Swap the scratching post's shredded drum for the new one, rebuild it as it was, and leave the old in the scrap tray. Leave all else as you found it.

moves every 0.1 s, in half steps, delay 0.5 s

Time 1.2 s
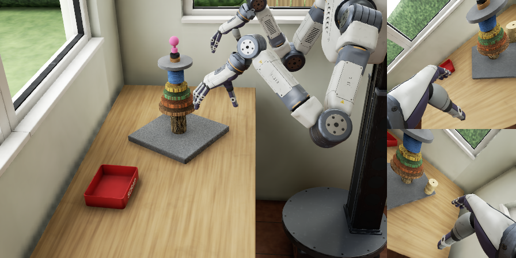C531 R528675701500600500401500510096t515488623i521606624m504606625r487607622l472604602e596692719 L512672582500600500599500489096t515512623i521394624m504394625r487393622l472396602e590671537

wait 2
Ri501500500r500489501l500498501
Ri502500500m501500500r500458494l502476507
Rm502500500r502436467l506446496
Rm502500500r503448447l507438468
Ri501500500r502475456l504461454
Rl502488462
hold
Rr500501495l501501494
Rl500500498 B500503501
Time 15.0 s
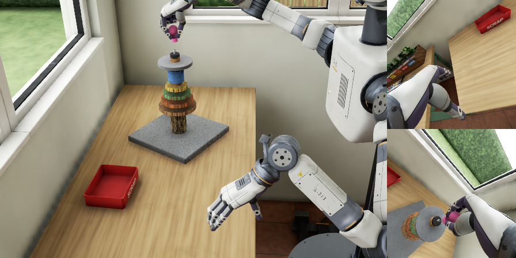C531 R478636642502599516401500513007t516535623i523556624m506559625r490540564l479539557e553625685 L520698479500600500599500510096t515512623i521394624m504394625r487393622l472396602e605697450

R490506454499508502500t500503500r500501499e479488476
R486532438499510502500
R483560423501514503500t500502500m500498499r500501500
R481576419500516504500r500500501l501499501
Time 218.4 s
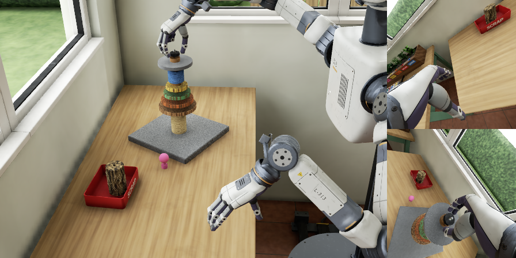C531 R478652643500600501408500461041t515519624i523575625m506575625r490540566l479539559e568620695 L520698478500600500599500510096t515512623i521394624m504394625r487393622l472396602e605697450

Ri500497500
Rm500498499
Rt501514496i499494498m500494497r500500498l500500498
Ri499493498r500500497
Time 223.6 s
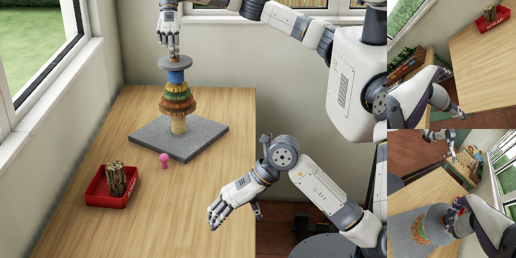C531 R478652643500600499501499400027t515526624i523569625m506568625r490540565l479539559e550625682 L520698479500600500599500510096t515512623i521394624m504394625r487393622l472396602e605697450

R500500500499612502500t501513497r500501497
R500500500499610502500m500493498l500501498e524472507
R498500499500608500500t501512497m500493498
R498500499500614500500t501510498i499495499m500494499r499501499
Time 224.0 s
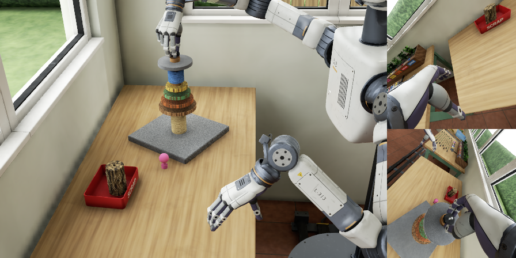C531 R478652643501600501459501409025t516527624i524567625m505567625r490540561l479539555e559625690 L520698479500600500599500510096t515512623i521394624m504394625r487393622l472396602e605697450

R497500501500618500500t501509498i499496499m500495498r499501499l500501499
R499500502500622500500e452452448
R499500502501622498500t502508498i499497499m500496498r500501499
R500500500501624498500t502509498m500496499l500501500
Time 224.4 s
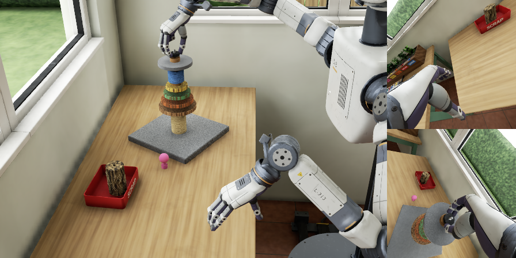C531 R478652643500600500408500461026t515526624i524568625m506567625r491540558l479540552e568622695 L520698479500600500599500510096t515512623i521394624m504394625r487393622l472396602e605697450

R498500499501624498500t502510498i499496499r500502499e431462410
R498500499501624498500t502513497i499495499m500494499e435464403
R500500500501624498500t502515496i499494499m500493498e440466397
R500502500501624498500t501510498i499497499m500496499e446470395
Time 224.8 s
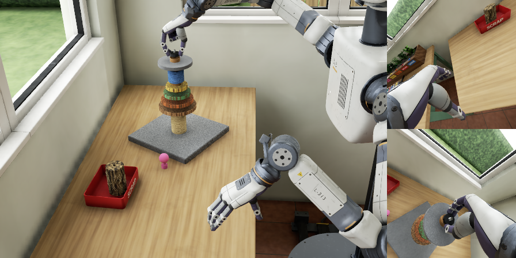C531 R478652643500600499407500537026t515526624i524567625m506567625r490541557l478541551e563615689 L520698479500600500599500510096t515512623i521394624m504394625r487393622l472396602e605697450

R500502500501624498500t500502500i500499500m500499500r500499500e455470389
R498500499501596498500t500498500i500502500m500502500e471464396
R498498499500514500500t501496500i500504500m500504500e507458457
R500500500499434502500t501494500i500506500m500506500r500500501l500499501
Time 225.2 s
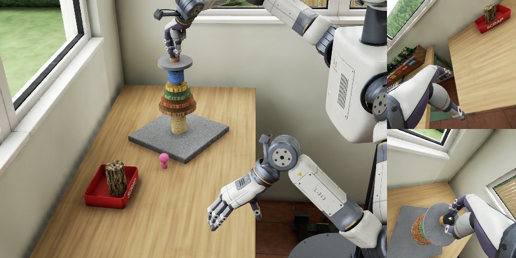C531 R478652643500600499463501593027t515525624i524567625m506567625r490543556l478542551e551607673 L520698479500600500599500510096t515512623i521394624m504394625r487393622l472396602e605697450

R503500502497388501500i500506500m500506499r500499504l501498503
R502500501498378499500t500498500i500503500m500504500l501497504e559502600
R498500499500376500500m500501500r500498507l501499505e557530611
R498502499500378500500r500499505l500499503e555552614
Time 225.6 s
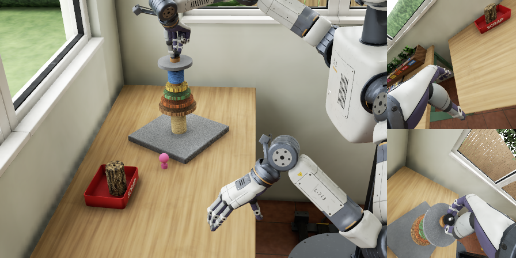C531 R478653643500600500534500594028t514525624i524567625m506567625r490543556l478542551e542601653 L520698478500600500599500510096t515512623i521394624m504394625r487393622l472396602e605697450

R500500500499378502500r500499504e558564609
R502498501499378502500r500500502l500500502
R502498501499378502500r500500502
R500500500500380500500
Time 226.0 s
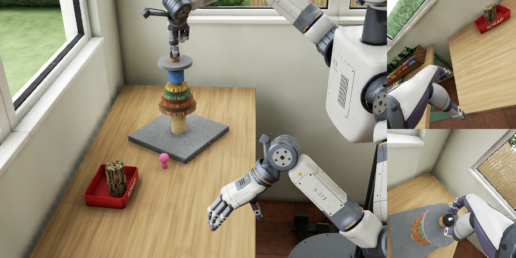C531 R478652643500600500493500600040t515519624i524574625m506574625r490542558l478540553e551596663 L520698478500600500599500510096t515512623i521394624m504394625r487393622l472396602e605697450

R499502502498384499500l501500502e537550548
R499502502498390499500
R499500502497394501500
R499500502497394501500e482544503
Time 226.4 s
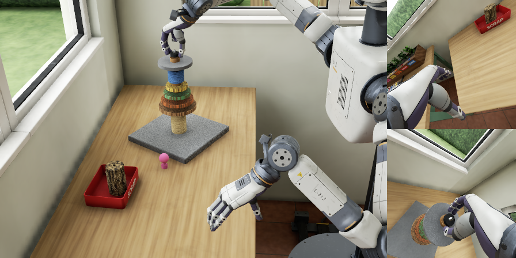C531 R478653643500600500416500554040t515519624i524574625m506574625r490540565l478539557e562607684 L520698479500600500599500510096t515512623i521394624m504394625r487393622l472396602e605697450

R497500501498392499500e461546488
R497502501498386499500
R498502499500382500500t500505500i500496500m500495500
R500500500499378502500
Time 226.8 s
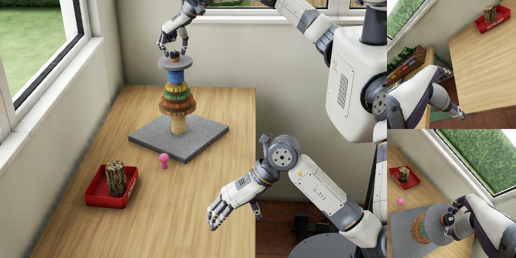C531 R478652643501600501401501488040t515519624i524574625m506574625r490540566l479539559e569616694 L520698479500600500599500510096t515512623i521394624m504394625r487393622l472396602e605697450

R501500498499400502500t500505500i500496500m500495500
R499500497500444500500t500504500i500496500m500496500
Rt501503499i500499500m500498499
R502500501500498500500t501516496i499494499m500494498r500500498l500500498
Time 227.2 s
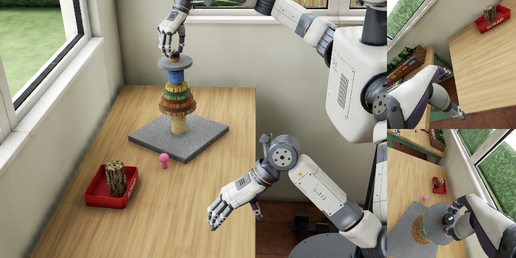C531 R478652643501600500440501420040t515519624i524574625m506574625r490540566l479539560e563624693 L520698479500600500599500510096t515512623i521394624m504394625r487393622l472396602e605697450

Rt502525492i499490497m499490496r500500497e502492501
Rt502525492i499489497m499488496l501500497
Rr500500497l501500497
Rt502524492i499489497m500488495r500500497
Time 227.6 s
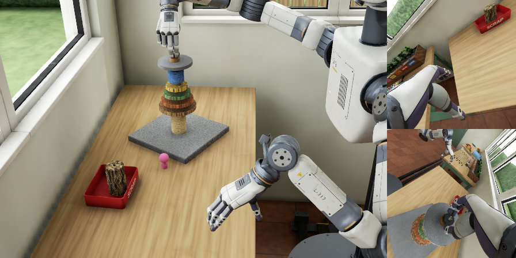C531 R478652643500600500500500400030t515524625i524569625m506568625r490540566l479539560e550626682 L520698478500600500599500510096t515512623i521394624m504394625r487393622l472396602e605697450

R498500499500506500500t502522493i499491497m500489496r500500497l500500498
R498500499502542501500t501520494i499492498m500490497r500500497l500500498
R499500497503582499500t501518495i499493498m500491497l500500498
R500500500500608500500t500517496i499494499m500493498r500501497l500501498
